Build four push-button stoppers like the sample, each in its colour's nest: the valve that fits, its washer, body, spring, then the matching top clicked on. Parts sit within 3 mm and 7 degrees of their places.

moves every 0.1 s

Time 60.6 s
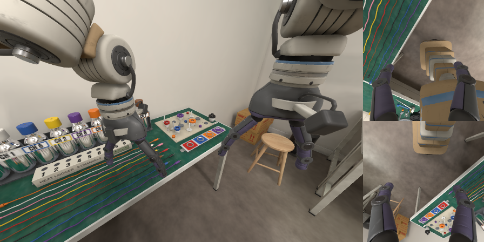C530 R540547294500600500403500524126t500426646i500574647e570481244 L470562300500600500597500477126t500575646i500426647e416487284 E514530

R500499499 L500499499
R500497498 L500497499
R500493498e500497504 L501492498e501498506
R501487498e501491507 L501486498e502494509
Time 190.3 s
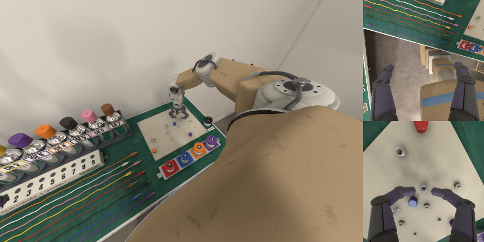C551 R496661387502599512599500484030t500476630i500523631e528555352 L417554240500600500565500576126t500575646i500426647e403485188 E451551

hold
hold
R501505498t500511500i500488499
R501510498
R500507498t500509500i500495500
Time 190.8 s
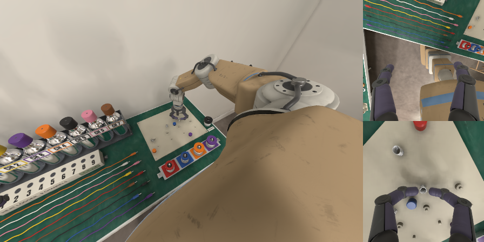C551 R496664386502599512599500484014t500485630i500515631e527557352 L417554240500600500565500576126t500575646i500426647e403485188 E451551

Rt500500501i500496500
Rt500496499i500497498
Rt500498498i500493497
Rt500502497i500493496
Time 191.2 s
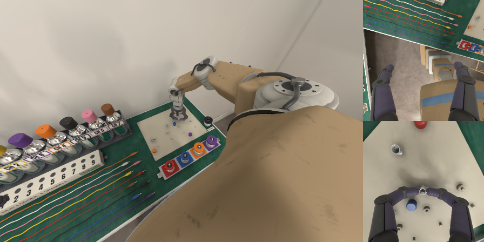C551 R496664386502599512599500484013t500483630i500513630e527558351 L417554240500600500565500576126t500575646i500426647e403485188 E451551

Ri500495498
R501493499t500506498i500494498
R501486498
R501476496
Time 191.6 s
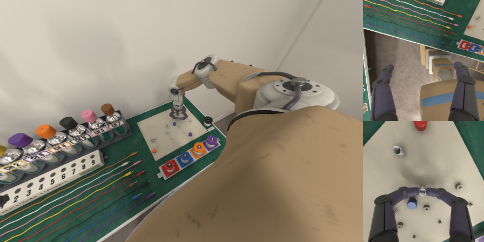C551 R496662386502599513599500484010t500485629i500512630e528556352 L417554240500600500565500576126t500575646i500426647e403485188 E451551

R501468490i500492497
R503464479e517471508
R505465466
R507473456
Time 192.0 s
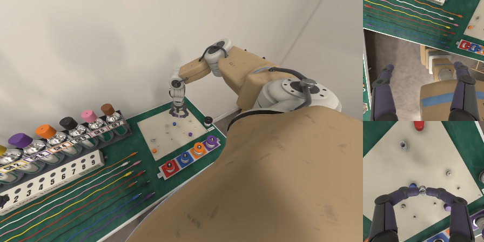C551 R497649379501599513599501484010t500485629i500511631e536545355 L417554240500600500565500576126t500575646i500426647e403485187 E451551

R506481450
R506490449
R506495447
R507497446
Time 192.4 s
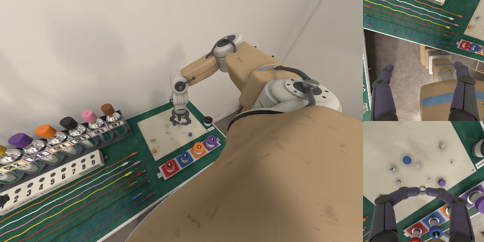C551 R499644358501599513599501484010t500485629i500511631e541542356 L417554240500600500565500576126t500575646i500426647e403485188 E451551

R507498446
R507499446
R507499447
R507500446e467508494
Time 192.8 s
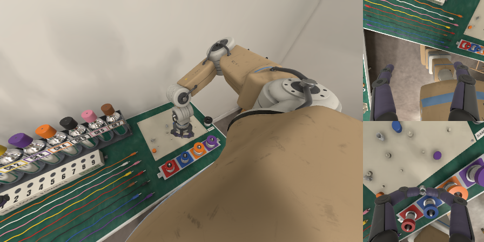C551 R502644338501599513599501484010t500485629i500511631e535545355 L417554240500600500565500576126t500575646i500426647e403485188 E451551

R506500448
R505501455
R505502465e466508488
R504504478e475503491
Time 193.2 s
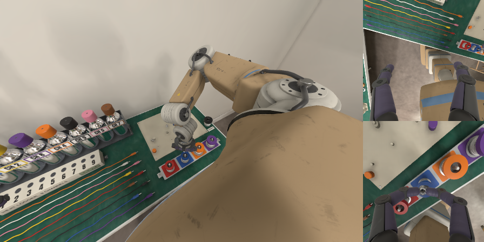C551 R505645317502599513599500484010t500485629i500511631e519550351 L417554241500600500565500576126t500575646i500426647e403485188 E451551

R502505489e487502495
R501503496e495500498
hold
hold
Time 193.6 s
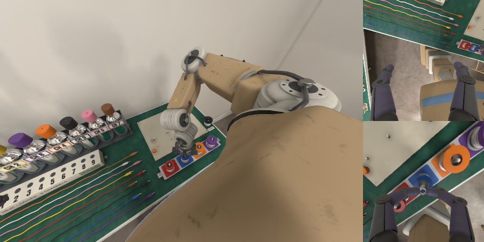C551 R505646315502599512599500484010t500485629i500511631e515550349 L417554240500600500565500576126t500575646i500426647e403485188 E451551

hold
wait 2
R500499500
R501499501
R501499500
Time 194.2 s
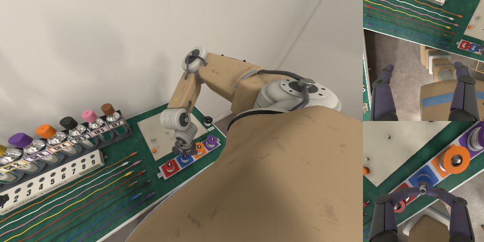C551 R505646315502599512599500484010t500485629i500511631e516550350 L417554240500600500565500576126t500575646i500426647e403485188 E451551

Ri500492495
hold
hold
R502501499
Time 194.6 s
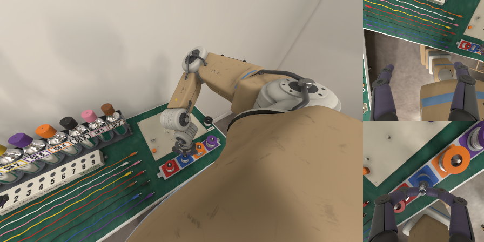C551 R505646315502599512599500484010t500485629i500511630e516550350 L417554240500600500565500576126t500575646i500426647e403485188 E451551

R503503499
R502508499
R501510499
R501509499
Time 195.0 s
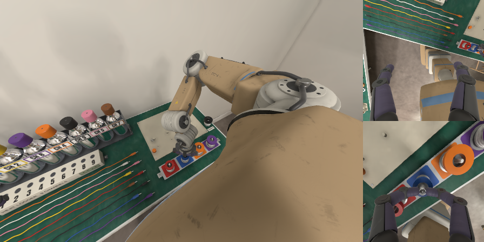C551 R505650315502599512599500484010t500485629i500511630e517552350 L417554240500600500565500576126t500575646i500426647e403485188 E451551

R501506499
hold
R500500499
hold
hold
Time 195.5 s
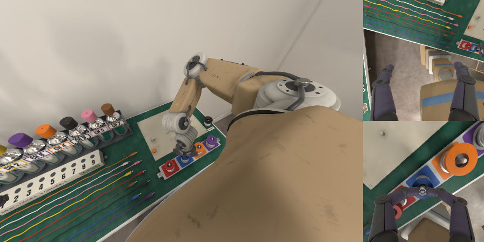C551 R505652315502599512599500484010t500485629i500511630e517554349 L417554240500600500565500576126t500575646i500426647e403485188 E451551

R501498499t500503499i500494497
R501497499t500501500i500498499
Rt500499500i500501500
R500497500t500497499i500503500
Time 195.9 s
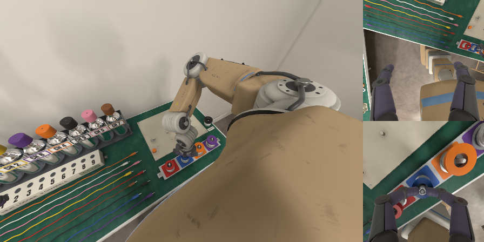C551 R506651315502599512599500484012t500484630i500512630e517554349 L417554240500600500565500576126t500575646i500426647e403485188 E451551

R497493506t500495499i500505500
R493489514t500490502i500512500
R487491526501502500500t500495501i500509500
R481495536502503500500
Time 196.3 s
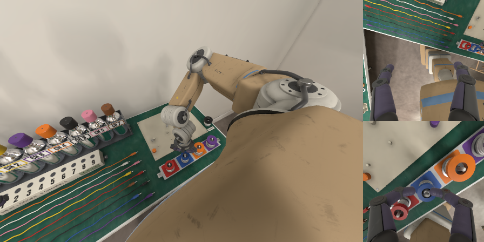C551 R502648321502599513599500483029t500475631i500521630e521549352 L417554241500600500565500576126t500575646i500426647e403485188 E451551

R479497541503503499500
R478498541503503499500
R479498540502503500500
R480498540502503500500e498493500
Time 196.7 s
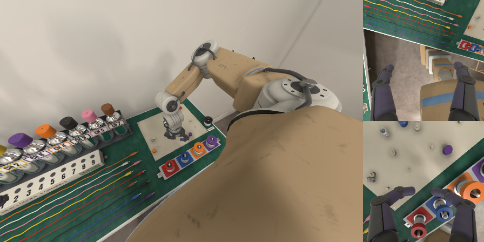C551 R493648339504599516598499479030t500476630i500523630e524546353 L417554240500600500565500576126t500575646i500426647e403485188 E451551

R480498540503503500500e492494498
R478499540503503500500
R478500541503503500500
R479502540503503500500
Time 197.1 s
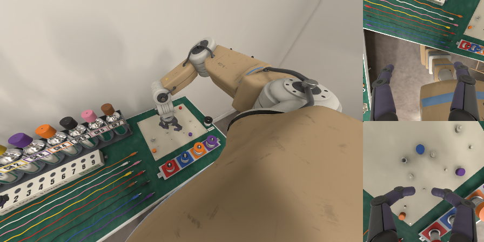C551 R485648354505598518597499475030t500476630i500523630e520544352 L417554240500600500565500576126t500575646i500426647e403485188 E451551

R481508538503503500500
R482515535503504500500
R487521525503503500500
R492523515503503500500e484527486
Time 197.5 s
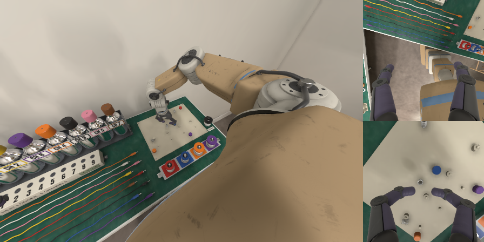C551 R477655371507598521595499470030t500476630i500523630e512550347 L417554240500600500565500576126t500575646i500426647e403484188 E451551

R497519506
R500512500
R501504499
R501501498
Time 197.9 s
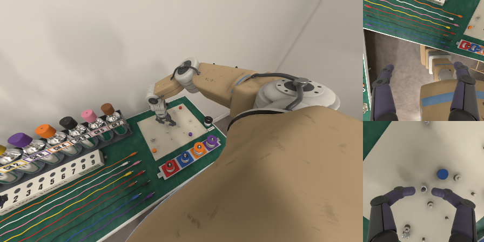C551 R476660373508597522595500468030t500476630i500523630e510556345 L417553240500600500565500576126t500575646i500426647e404484188 E451551

R501500499501500500500
hold
hold
R501498498
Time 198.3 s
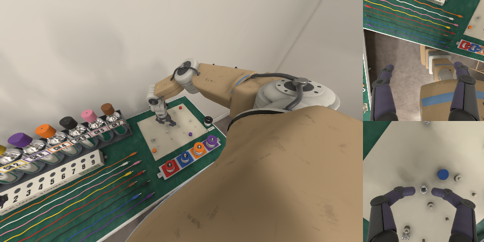C551 R476661373508597523595500468030t500476630i500523630e509556345 L417554240500600500565500576126t500575646i500426647e404484188 E451551

hold
hold
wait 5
R501504498t500512500i500488500
R501510498t500502499i500497499
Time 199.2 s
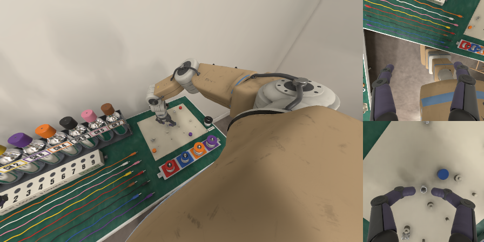C551 R476662373508597523595500468025t500479630i500521631e509557344 L417554240500600500565500576126t500575646i500426647e404484188 E451551

R501508499t500503500i500497500
Rt500501500i500495500
Rt500507500i500496500
Rt500503500i500495500
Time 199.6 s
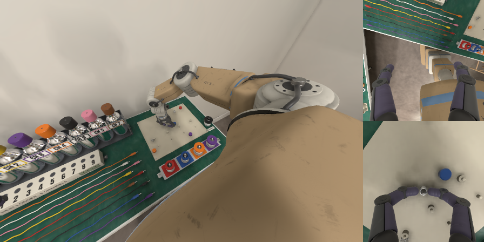C551 R476664373508597523595500468016t500483630i500516631e509559343 L417554240500600500565500576126t500575646i500426647e404484188 E451551

Rt500504500i500497500
R501497499500501500500t500499499i500497499
R501493499500502500500t500501498i500495497
R501486498500503500500t500503497i500492495
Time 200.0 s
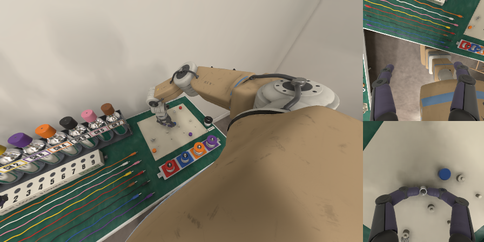C551 R476664373508597523594500467012t500485630i500514631e509558344 L417554240500600500565500576126t500575646i500426647e404484188 E451551

R503476497500506500500i500493496
R506468494500510500500t500505498i500493497
R514466486500511500500
R522467479500511500500
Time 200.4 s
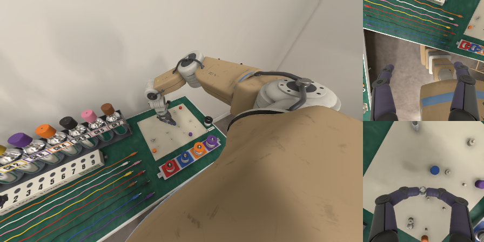C551 R479652370510597522590500456010t500485629i500512630e514551348 L417554240500600500565500576126t500575646i500426647e404484188 E451551

R529474473500511500500t500505498
R533482469500512500500
R535489467499512499500e518491507
R535494466499511499500e514491505
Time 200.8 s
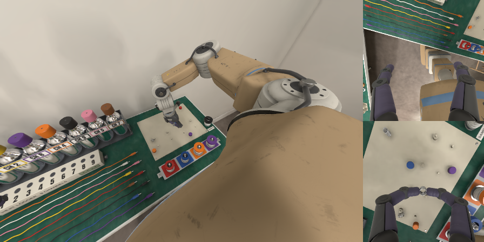C551 R492644358513597520581501441010t500486630i500512630e524545353 L417554240500600500565500576126t500575646i500426647e403484188 E451551

R536497466499511499500e513494504
R537499465499512499500e510495503
R536499466499512499500e506498501
R536499466500511499500
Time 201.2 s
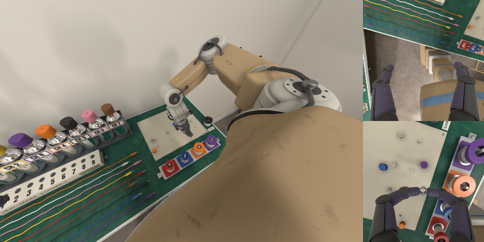C551 R507644344516597517570501429010t500486630i500512630e529543355 L417554240500600500565500576126t500575646i500426647e403485188 E451551

R536500466500511499500
R536500466499512499500
R531501470499512500500
R525502476499511500500
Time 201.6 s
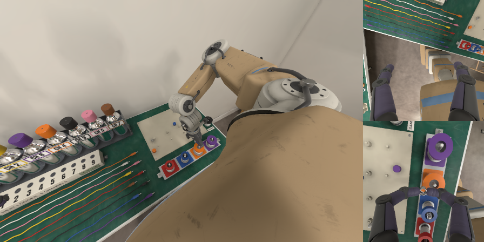C551 R520644332519597515559501420010t500486630i500512630e533547355 L417554240500600500565500576126t500575646i500426647e403485188 E451551

R516504485500507499500
R507505492500504499500
R502503496
hold
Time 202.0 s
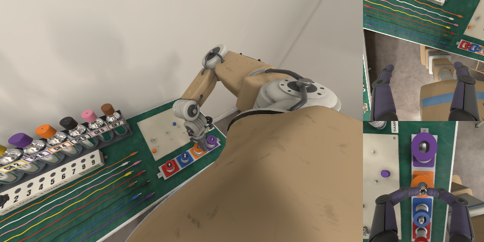C551 R525646327521597513551500414010t500486630i500512630e533550355 L417554241500600500565500576126t500575646i500426647e403485188 E451551

hold
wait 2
R500499500
hold
hold
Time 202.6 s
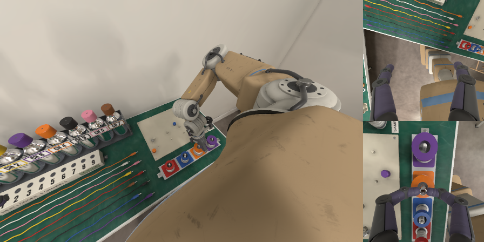C551 R525646327521597512552500414010t500486630i500512630e534550355 L417554241500600500565500576126t500575646i500426647e403485188 E451551

hold
R500501498
R501503498
R501507499
R501510499
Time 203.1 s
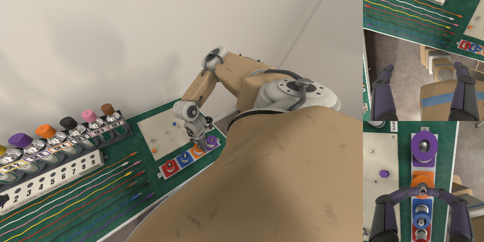C551 R525648327521597513551500414010t500486630i500512630e533551354 L417554241500600500565500576126t500575646i500426647e403485188 E451551

R500509499
R500506499
R500503499
hold
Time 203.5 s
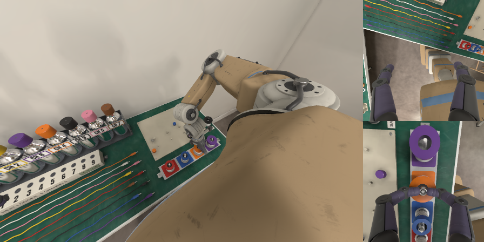C551 R525652327521597512552500414010t500486630i500512630e533554354 L417554241500600500565500576126t500575646i500426647e403485188 E451551

hold
hold
R501498498t500502499i500496499
R500497498t500499500i500499500
R500497499t500498500i500502500
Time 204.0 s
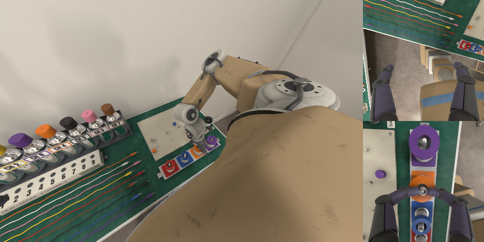C551 R525651327521597512551500414012t500484630i500513631e533554354 L417554241500600500565500576126t500575646i500426647e403485188 E451551

R500496500t500496500i500504500
R499488503501498500500t500492500i500510500
R496482509501495500500e498483503
R489485523502491499500t500496500
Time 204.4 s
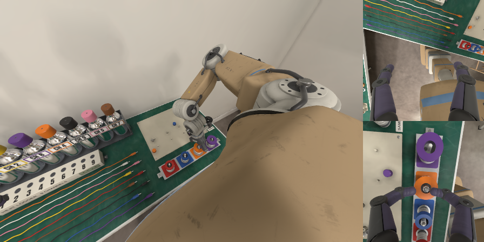C551 R524647330520597514556501417028t500477630i500521631e533550355 L417554241500600500565500576126t500575646i500426647e403484188 E451551

R482493536503488498500
R478497545503486498500
R477499546503485498500
R477499547504485498500
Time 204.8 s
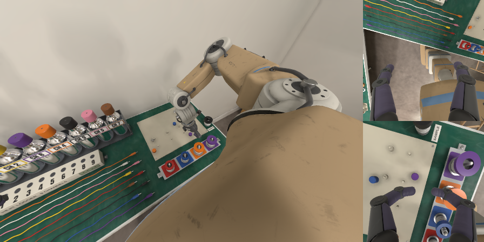C551 R514646349519596522571502430030t500476630i500523631e534545355 L417554240500600500565500576126t500575646i500426647e403484188 E451551

R478498546504485499500
R477498547504484499500
R477498547504484499500e491494499
R476498548504484499500e490500498
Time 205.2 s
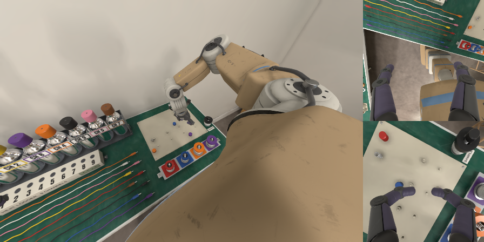C551 R505646370516594530585503448030t500476630i500523631e532543355 L417554240500600500565500576126t500575646i500426647e403485188 E451551

R477498547504485499500e492505498
R478499547504485499500
R477499547505485499500
R477498547505484499500e484510495
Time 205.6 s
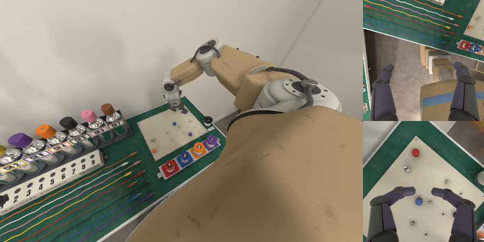C551 R495646391511592538595503468030t500476630i500523631e527545354 L417554240500600500565500576126t500575646i500426647e403485188 E451551

R478500545504484499500e482515494
R482511537504485499500
R485522529504485499500
R492527516504484499500
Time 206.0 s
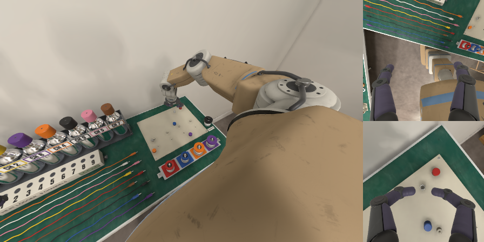C551 R487652407504590543599501489030t500476630i500523631e520552350 L417554240500600500565500576126t500575646i500426647e403484187 E451551

R498528503504485499500e500527492
R501521497503490499500e504522494
R502512497502495500500
R501505498
